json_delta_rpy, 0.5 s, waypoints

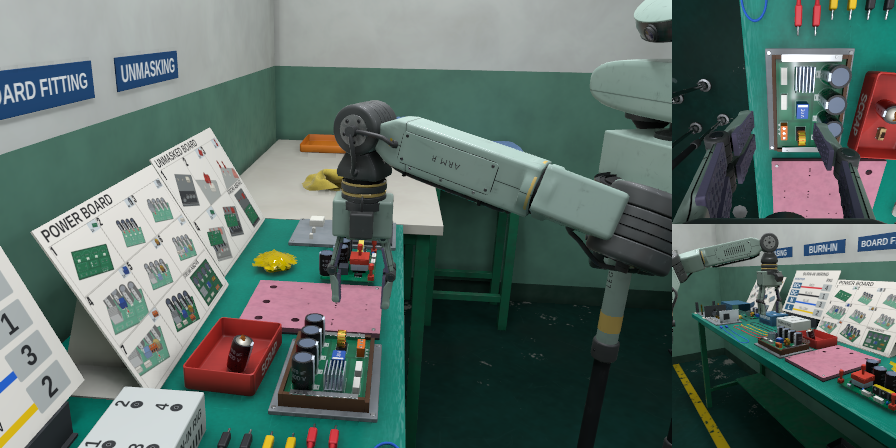R 713 37 164, 0 0 -100, 94 -35 0, 60. Base. Camera 952 814 543, -24 -92 -32, -97 24 1

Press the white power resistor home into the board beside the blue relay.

{"done": true}
